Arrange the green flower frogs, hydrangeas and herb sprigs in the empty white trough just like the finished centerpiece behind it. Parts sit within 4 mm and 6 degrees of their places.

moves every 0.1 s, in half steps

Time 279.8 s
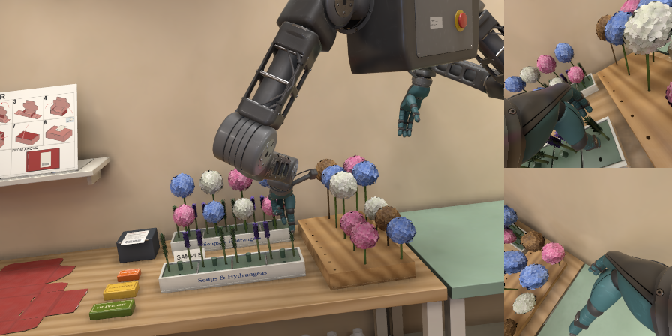C512 R625568659480584449482548586096t515488623i521606624m504606625r487607622e683539586 L515618596506600505515504401060t515493625i524417626m506420626r490459565e493539487

Li500487499
hold
hold
Lm500499500
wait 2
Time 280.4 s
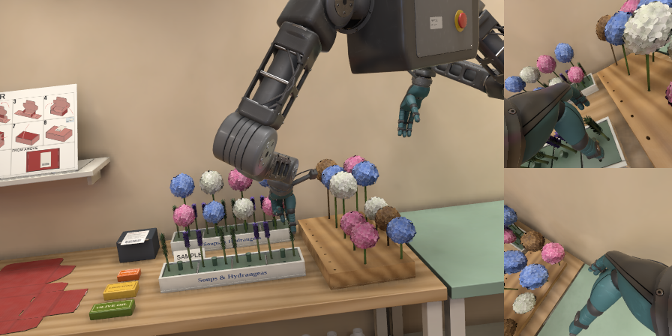C512 R625568659480584449482548586096t515488623i521606624m504606625r487607622e683539586 L515618596506600505515504401083t515502625i524404625m507404625r490459566e493539487

L500498500
L500494500
L498476500
L500456498500498500500
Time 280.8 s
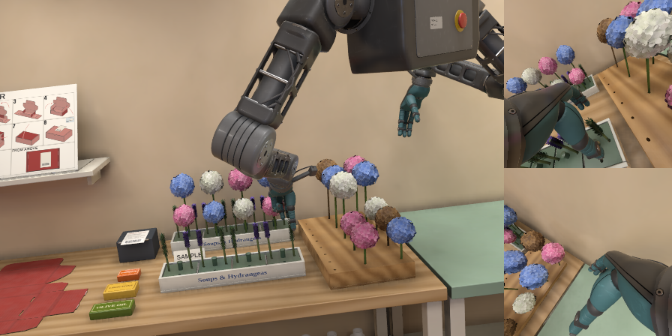C512 R625568659480584449482548586096t515488623i521606624m504606625r487607622e683539586 L515615596506600505515504401083t515502625i524404625m507404625r490459566e492538487

L517458495502492502500
L542472492502484502500
L571480490503474505500e565536482
L588482489503466507500
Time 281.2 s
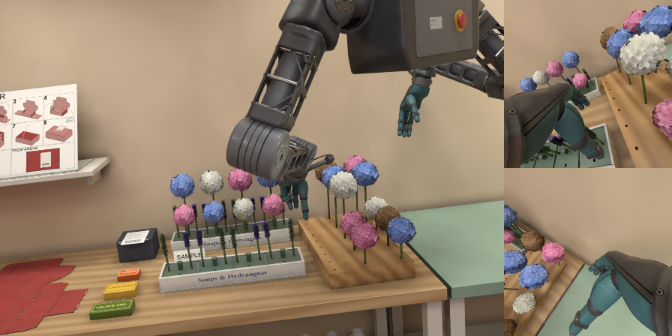C512 R625568659480584449482548586096t515488623i521606624m504606625r487607622e683539586 L525608594502600507529506405083t515502625i524404625m506404625r490459566e499541483

L598482489503462507500
L600482489505460507500
L600484487505460507500
L600488487503462507500e617526507
